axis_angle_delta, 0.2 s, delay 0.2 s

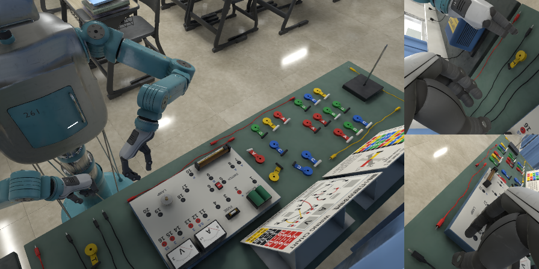R 402 -20 197, 0 0 -100, -2 100 0, 14, tips 15 26 125, 15 67 126, 6 44 74. L 487 148 302, 35 3 -94, -9 100 0, 26, tips 15 -26 124, 24 -67 125, 6 -67 125. Base. Camera 963 14 1026, -52 38 -77, 59 81 1

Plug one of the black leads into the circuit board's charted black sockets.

right position: -0.1 0.6 -3.8; gripper: 0.7; thumb: 0.0 0.4 -0.1; index: 0.0 -0.2 -0.1; middle: 0.0 0.0 0.1
left position: 0.0 0.0 0.0; gripper: 2.6; thumb: 0.0 0.0 0.0; index: 0.0 0.0 0.0; middle: 0.0 0.0 0.0
base: 0.0 0.0 0.0
